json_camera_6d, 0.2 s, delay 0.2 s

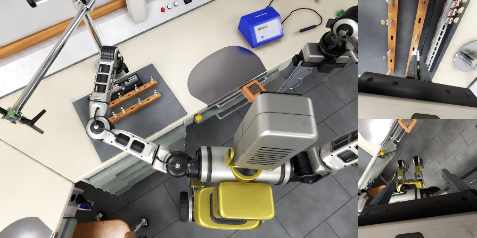R 399 -136 723, 0 40 92, 100 3 -1, 110. L -261 -163 1068, 0 40 92, -53 -78 34, 4. Base. Camera 1033, 0 -40 -92
{"right": {"position": [0.399, -0.136, 0.723], "rotation": [0.035, -0.915, 0.403, 0.999, 0.032, -0.014], "gripper": 0.110}, "left": {"position": [-0.261, -0.163, 1.068], "rotation": [-0.849, 0.485, -0.210, -0.528, -0.778, 0.340], "gripper": 0.004}, "base": [0.000, 0.000, 0.000]}

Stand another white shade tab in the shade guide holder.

{"right": {"position": [0.399, -0.137, 0.723], "rotation": [0.035, -0.915, 0.403, 0.999, 0.032, -0.014], "gripper": 0.110}, "left": {"position": [-0.347, -0.166, 1.079], "rotation": [-0.849, 0.484, -0.213, -0.529, -0.776, 0.342], "gripper": 0.000}, "base": [0.000, 0.000, 0.000]}
